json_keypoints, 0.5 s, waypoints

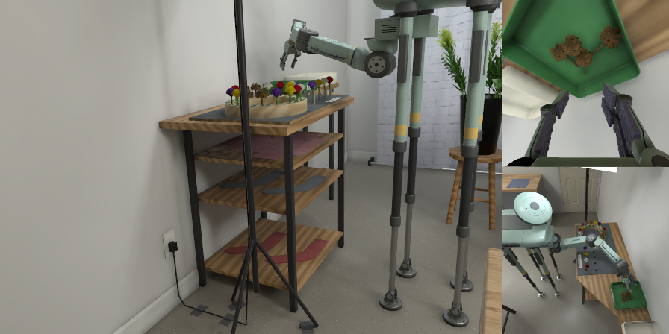R 861 -421 1005, 46 -33 -83, 59 80 0, 56. Base. Camera -249 1802 1130, 51 -81 -28, -85 -52 -6
{"arm": {"points": [806.5, -380.8, 1104.1, 838.5, -451.5, 1005.0, 883.8, -390.3, 1005.2]}, "base": [0.0, 0.0, 0.000]}

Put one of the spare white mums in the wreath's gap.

{"arm": {"points": [727.2, -210.0, 1119.7, 738.7, -268.8, 1009.0, 787.3, -210.3, 1009.1]}, "base": [0.0, 0.1, 0.000]}
